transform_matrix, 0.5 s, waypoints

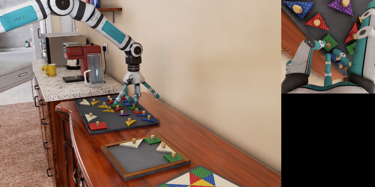R 536 485 50, 0 0 -100, -60 80 0, 31, tips 0 -24 147, 111 -36 131, 14 19 147, -14 19 147, -113 -37 129. Camera 875 -911 499, -21 94 -28, 98 21 -1
matrix: -0.801 -0.599 -0.002 0.536 -0.599 0.801 0.000 0.485 0.002 0.001 -1.000 0.050; gripper: 0.031; thumb: 0.000 -0.024 0.147; index: 0.111 -0.036 0.131; middle: 0.014 0.019 0.147; ring: -0.014 0.019 0.147; little: -0.113 -0.037 0.129

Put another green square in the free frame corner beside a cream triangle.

matrix: -0.801 -0.599 -0.002 0.536 -0.599 0.801 0.000 0.484 0.002 0.001 -1.000 0.026; gripper: 0.012; thumb: 0.000 -0.014 0.147; index: 0.112 -0.037 0.129; middle: 0.008 0.010 0.147; ring: -0.008 0.011 0.147; little: -0.112 -0.037 0.130
